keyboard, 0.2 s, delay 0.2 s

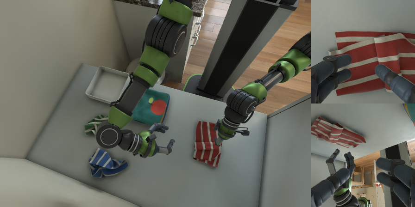R 15 639 120, 65 67 36, -53 6 85, 36, tips 0 -27 145, 12 26 147, -12 26 147. L 246 763 150, 0 100 0, -34 0 -94, 32, tips 0 25 145, 12 -24 147, -12 -23 147. Base. Camera 831, -5 93 37, 100 5 0

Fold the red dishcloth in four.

L> a2 s18 q8
